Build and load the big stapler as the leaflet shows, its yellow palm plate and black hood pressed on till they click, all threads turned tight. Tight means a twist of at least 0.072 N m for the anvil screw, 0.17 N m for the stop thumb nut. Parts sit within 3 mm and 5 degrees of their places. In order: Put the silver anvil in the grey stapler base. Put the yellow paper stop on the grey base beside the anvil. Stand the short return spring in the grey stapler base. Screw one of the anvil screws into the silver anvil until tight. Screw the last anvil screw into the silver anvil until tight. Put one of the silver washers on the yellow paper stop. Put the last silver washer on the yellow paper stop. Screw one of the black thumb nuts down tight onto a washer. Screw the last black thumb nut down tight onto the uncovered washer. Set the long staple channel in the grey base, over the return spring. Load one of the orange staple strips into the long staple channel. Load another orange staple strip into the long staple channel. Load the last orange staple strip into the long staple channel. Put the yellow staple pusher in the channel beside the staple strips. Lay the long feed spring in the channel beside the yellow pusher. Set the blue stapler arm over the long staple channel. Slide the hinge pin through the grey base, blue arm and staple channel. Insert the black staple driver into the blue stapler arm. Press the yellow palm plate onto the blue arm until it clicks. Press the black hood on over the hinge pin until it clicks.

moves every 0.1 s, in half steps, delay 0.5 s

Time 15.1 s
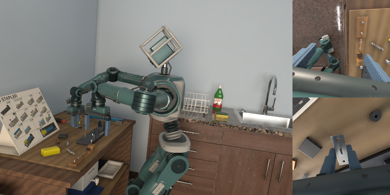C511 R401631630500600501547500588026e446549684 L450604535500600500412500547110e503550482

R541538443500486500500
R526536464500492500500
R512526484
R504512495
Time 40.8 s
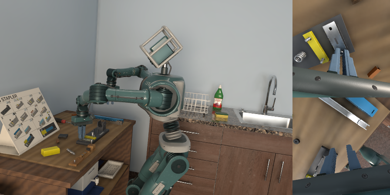C511 R445603685500600500585500553025e495546741 L417636597499600500418500443008e451557535

L498500499499610502500
L498500499499610502500
L498500499500610500500
L498500499500610500500
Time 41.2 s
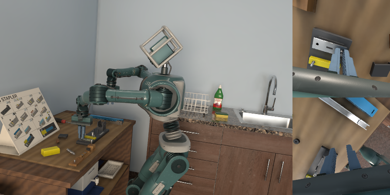C511 R445603685500600500585500553025e495545741 L417636597499600500402499522008e451558534

L498500499500610500500
L498500499500608503500
L498500499500610503500e500498500
L500500500499610502500
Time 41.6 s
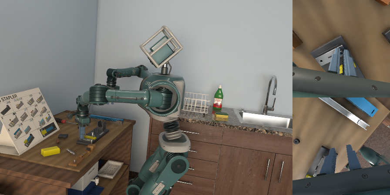C511 R445603685500600500585500553025e495545741 L417636597499600500451500587008e451558534

L500500500499602502500
L500500500500564500500
L500500500500524500510
L500500500500504500508
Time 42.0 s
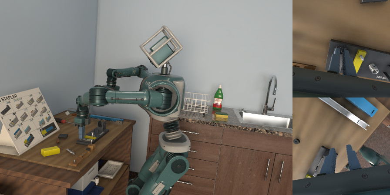C511 R445603685500600500585500553025e495545741 L417636597499600500530500595008e451559534

L500500500500500500500
hold
hold
hold
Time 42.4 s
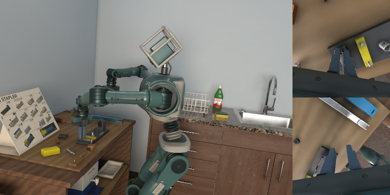C511 R445603685500600500585500553025e495546741 L417636597499600500579500562008e451559533

L499500502500454500500
L500500500500408500500
L500502500500392500500e498494506
L500502500501390498500
L500500500501390498500
L501500498501388498500
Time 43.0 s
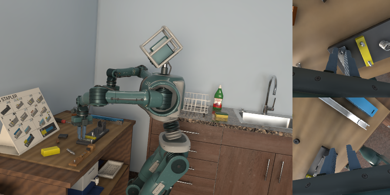C511 R445603685500600500585500553025e495546741 L417636597499600500576500564016e451559533

L503500500501390498500
L502502501501390498500
L500502500501390498500e498490506
L500500500500390500500
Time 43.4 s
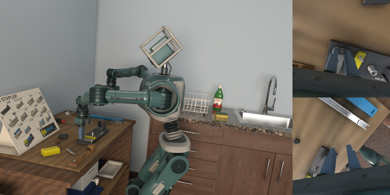C511 R445603685500600500585500553025e495546741 L417636597499600500506500600016e451559534

L499498502500392500500
L500500500501392498500
L498502499501390498500
L500502500500388500500
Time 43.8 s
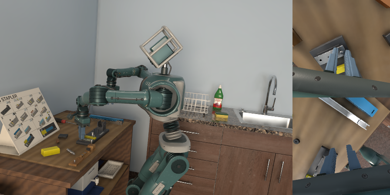C511 R445603685500600500585500553025e495546741 L417637597499600501430499571016e451559534

L500500500500390500500
L500500500500390500500
L500500500500390500500
L500500500500390500500
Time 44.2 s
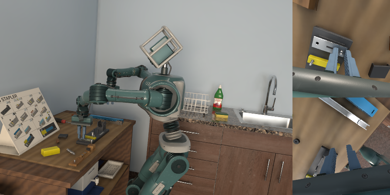C511 R445603685500600500585500553025e495546741 L417637597499600501400499497016e451557534

L500500500501390498500e499490504
L500500500501390498500
L500500500500390500500
L500500500500390500500
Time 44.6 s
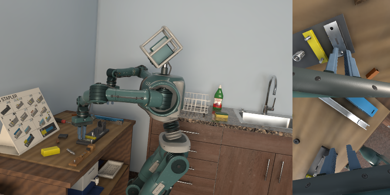C511 R445603685500600500585500553025e495546741 L417637597498600500436499423016e451557534

L500500500500390500500
L501500498500390500500
L501500498501390498500
L500500500501392498500
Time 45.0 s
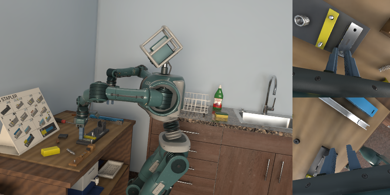C511 R445603685500600500585500553025e495545741 L417637597498600500513500401016e451555535

L500500500498390499500e500488507
L502500501498398499484
L500500500500436500500
hold
